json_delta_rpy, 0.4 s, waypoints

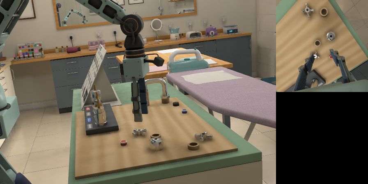R 537 -153 112, 0 1 -100, -44 -90 0, 66. Base. Camera 365 -1171 436, 16 96 -24, 98 -19 -10

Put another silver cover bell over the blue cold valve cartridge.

{"arm": {"position": {"x": 24.1, "y": -80.9, "z": -35.7}, "rotation": {"roll": -0.2, "pitch": -0.4, "yaw": 0.0}}, "base": {"forward": -0.1, "left": 0.2, "turn_left": 0.0}}
